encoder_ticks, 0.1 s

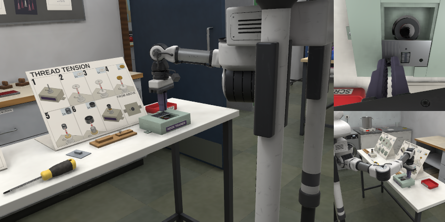R joints 74 88 -83 99 -91 97 -161, 712 -217 916, 0 0 -100, -11 99 0, 8. Torso joints 620. Camera -114 725 1259, 63 -73 -28, -77 -63 -7
2890,3050,1107,3178,1013,3156,214,8,620

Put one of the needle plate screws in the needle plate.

2893,3046,1103,3181,1009,3152,214,0,620
